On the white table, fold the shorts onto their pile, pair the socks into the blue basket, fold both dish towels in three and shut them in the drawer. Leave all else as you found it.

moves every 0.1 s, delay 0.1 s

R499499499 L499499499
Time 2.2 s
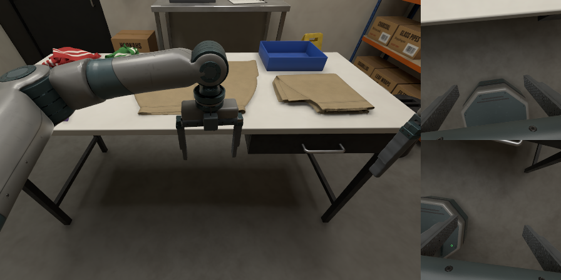C543 R609592320500600500600500507128e662545257 L498608346500600500600500507128e415551334 E496543

L487497495
L467495488
L449493482
L438492479
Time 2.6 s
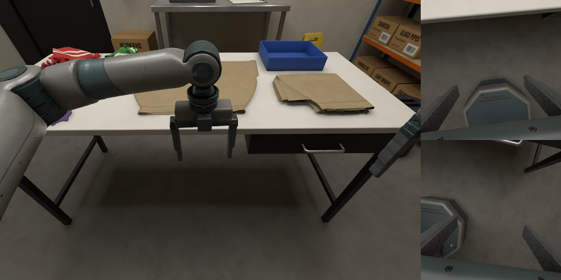C543 R609592320500600500600500507128e662545257 L494608345500600500600500507128e411551333 E496543

L435491478
L435491477
L435491477
L435492477
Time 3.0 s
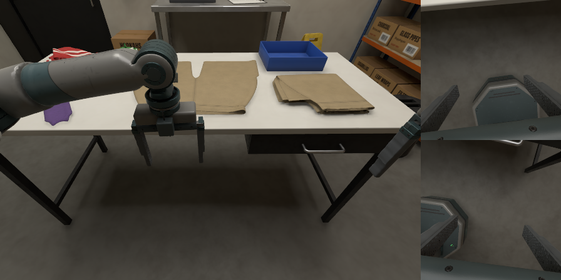C543 R609592320500600500600500507128e662545257 L475605339500600500600500507128e391551326 E496543

L435492477
L435492477
L435491477
L435491477e445495449
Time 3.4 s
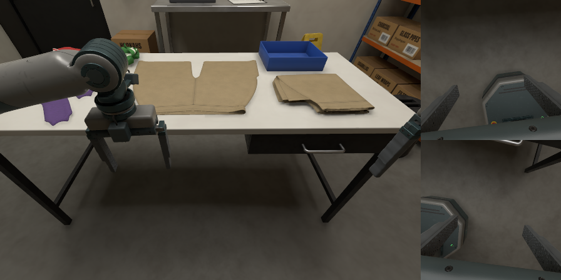C543 R609592320500600500600500507128e663545257 L451602331500600500600500507128e372551314 E496543

L435491477
L435491477
L435492478
L435492477
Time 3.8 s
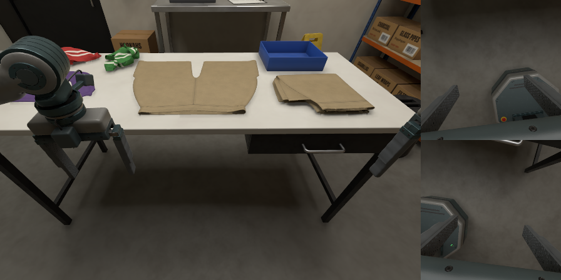C543 R609592320500600500600500507128e663545257 L430599324500600500600500507128e354549297 E496543

L435492477
L435492477
L435492477
L436492477
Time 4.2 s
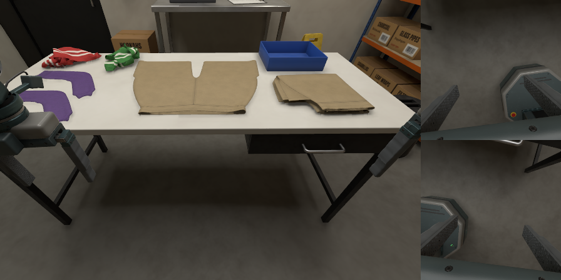C543 R609592320500600500600500507128e663545257 L409597317500600500600500507128e341550276 E496543

L436491478
L435491477
L435491478
L435492477
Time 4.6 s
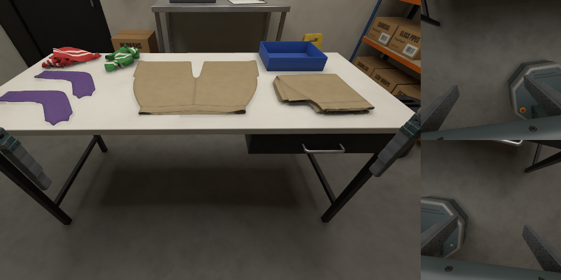C543 R609592320500600500600500507128e663545258 L391595311501600500600499507128e333551253 E496543

L448493481
L468496488
hold
hold
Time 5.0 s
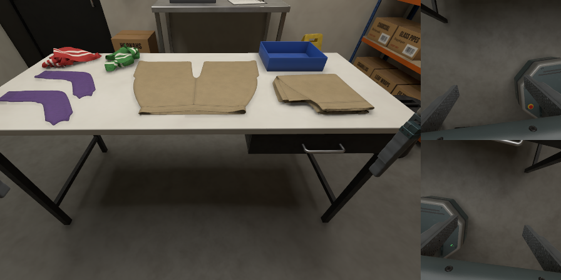C543 R609592320500600500600500507128e663545258 L373592306501600500600499507128e331551237 E496543

hold
hold
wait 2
L500498499
L500498498
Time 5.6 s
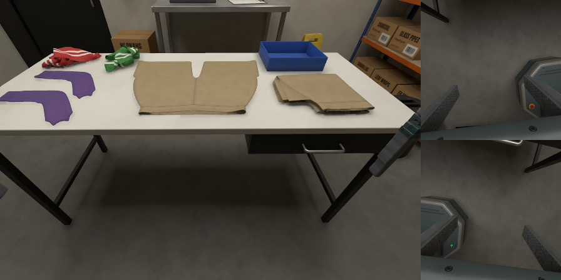C543 R609592320500600500600500507128e663545258 L372592305500600500600500507128e331551236 E496543

hold
hold
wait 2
R500498499 L501498499
R500494499e500494500 L501495499e500494499
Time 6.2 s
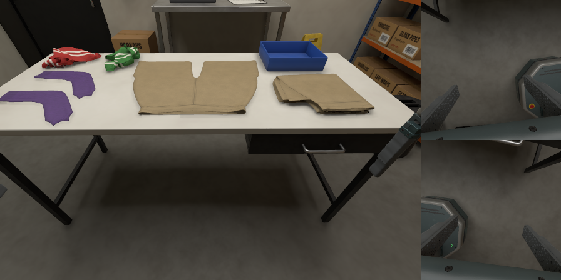C543 R609592320500600500600500507128e663545258 L372592305500600500600500507128e331551236 E496543

R500489499e500489500 L500489500e500488499
R500483499e500482500 L500483500e500482499
R500478499e500478501 L500477499e500478500
R500472499e500474501 L500472499e500476501
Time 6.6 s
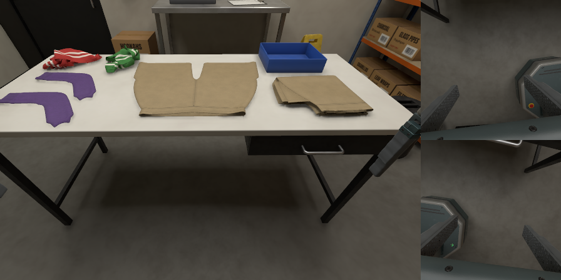C543 R609591320500600500600500507128e663544258 L372592305500600500600500507128e331550236 E496543

R500468499e499472502 L500468499e500474502
R500469499e500472501 L500469499e500475502
R501472499e500474501 L500473499e500475501
R501474499e500474501 L500475499e500475500
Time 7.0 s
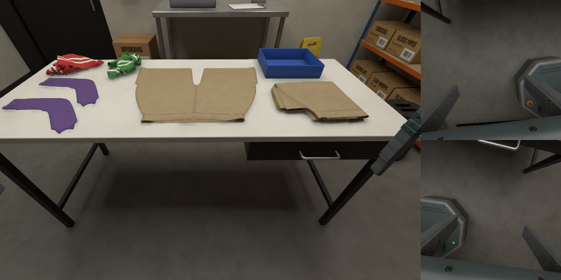C543 R609590320500600500600500507128e663544258 L372590305500600500600500507128e331550236 E496543

R500474499e500473501 L500474500e500474500
R500472499e500472501 L500472499e500473500
R500471499e500471501 L500471499e500473500
R500472499e500471501 L501471499e500472500
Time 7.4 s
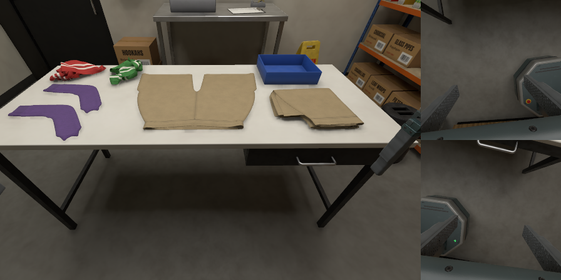C543 R609590320500600500600500507128e663545258 L372591305500600500600500507128e331551236 E496543

R500470499e500470501 L501469499e500471500
R500471499e500470500 L500471499e500471500
R500470499e500470501 L500470499e500471500
R500470499e500470501 L500471499e500472500
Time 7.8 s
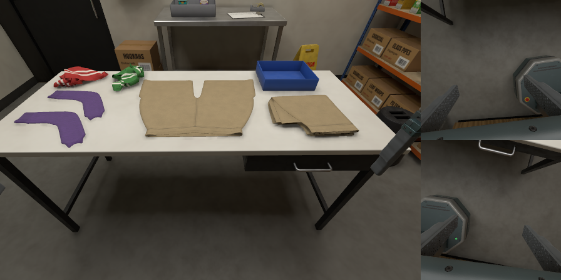C543 R609590320500600500600500507128e663545258 L372591305500600500600500507128e331551236 E496543

R500470499e500470501 L500470499e500471500
R500470499e500470500 L500470499e500471500
R501471499e500471500 L500471499e500472500
R500473499e500472500 L500473499e500473500
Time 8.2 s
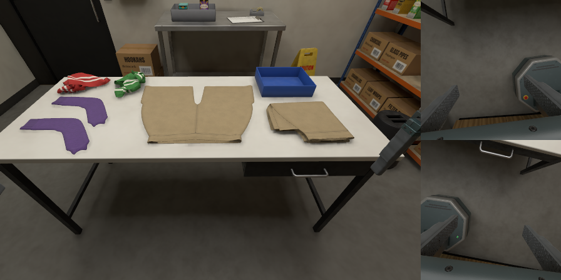C543 R609590320500600500600500507128e663545258 L372591305500600500600500507128e331551236 E496543

R500474499e500473501 L500473499e500474500
R500473499e500473501 L500473499e500474500
R500472499e500473501 L500472500e500474501
R500473499e500473501 L500473499e500474501
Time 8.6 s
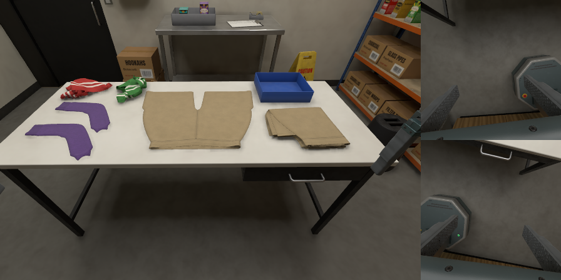C543 R609590320500600500600500507128e663543258 L372591305500600500600500507128e331549236 E496543

R500473499e500473501 L501473499e500474500
R500474499e500473500 L501473499e500474500
R500476499e500474500 L500476499e500475500
R500480499e500477500 L500480499e500477499
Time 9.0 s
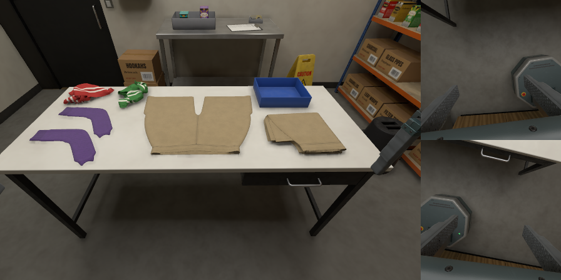C543 R609590320500600500600500507128e663543258 L372590305500600500600500507128e331549236 E496543

R500485499e500481500 L500486499e500481498
L500491499
hold
hold
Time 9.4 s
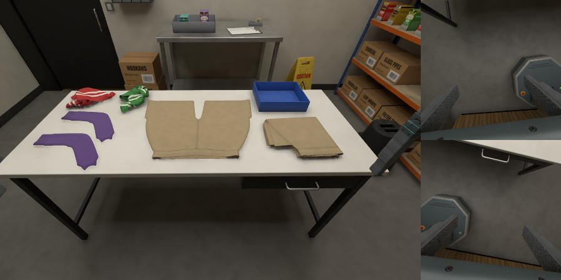C543 R609591320500600500600500507128e663545258 L372592305500600500600500507128e331550236 E496543

hold
hold
E502508
E507531
E513557
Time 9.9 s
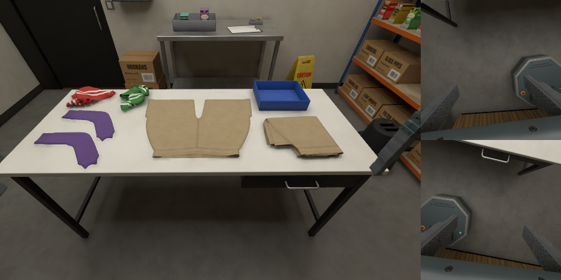C544 R609591320500600500600500507128e663544257 L373591306500600500600500506128e331550236 E496544

E516574
E515568
hold
hold
